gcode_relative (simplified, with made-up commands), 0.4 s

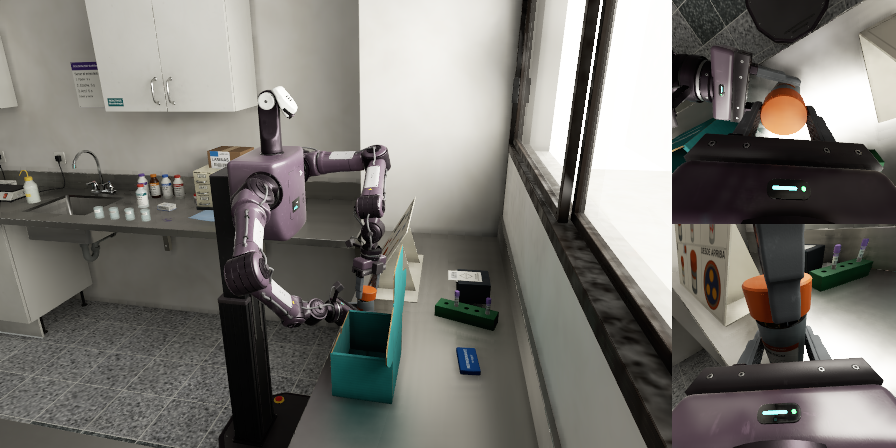R 388 -109 41, 66 70 -29, 73 -69 0, 54. L 388 -108 106, -9 -9 -99, 54 84 -13, 61. Base. Camera 637 -1452 837, -23 91 -34, 97 24 -3

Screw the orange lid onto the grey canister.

T1 G91 G1 X0.0 Y-0.3 Z0.0 A0.0 B0.0 C0.0 S44.1
T2 G91 G1 X-3.0 Y-3.4 Z-1.5 A1.4 B-1.7 C0.0 S51.7
